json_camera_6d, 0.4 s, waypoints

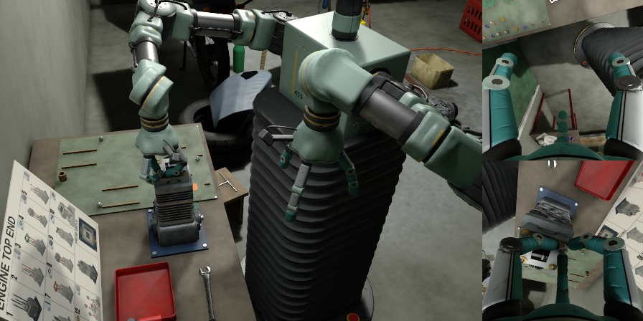R -194 36 1116, -3 77 64, -100 2 -7, 20, tips 0 -18 133, 16 9 133, -15 9 133. L 128 51 868, -3 77 64, -51 -56 65, 142, tips 0 82 147, 71 -41 147, -71 -41 147. Base. Camera 971, 3 -77 -63
{"right": {"position": [-0.194, 0.036, 1.116], "rotation": [0.066, 0.637, -0.768, -0.997, 0.018, -0.070], "gripper": 0.020, "thumb": [0.000, -0.018, 0.133], "index": [0.016, 0.009, 0.133], "middle": [-0.015, 0.009, 0.133]}, "left": {"position": [0.128, 0.051, 0.868], "rotation": [-0.859, 0.305, -0.412, -0.511, -0.559, 0.653], "gripper": 0.142, "thumb": [0.000, 0.082, 0.147], "index": [0.071, -0.041, 0.147], "middle": [-0.071, -0.041, 0.147]}, "base": [0.000, 0.000, 0.000]}

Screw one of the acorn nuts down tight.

{"right": {"position": [-0.194, 0.036, 1.116], "rotation": [0.026, 0.639, -0.769, -0.999, -0.006, -0.039], "gripper": 0.011, "thumb": [0.000, -0.013, 0.133], "index": [0.011, 0.007, 0.133], "middle": [-0.011, 0.007, 0.133]}, "left": {"position": [0.128, 0.051, 0.868], "rotation": [-0.859, 0.305, -0.412, -0.511, -0.559, 0.653], "gripper": 0.142, "thumb": [0.000, 0.082, 0.147], "index": [0.071, -0.041, 0.147], "middle": [-0.071, -0.041, 0.147]}, "base": [0.000, 0.000, 0.000]}
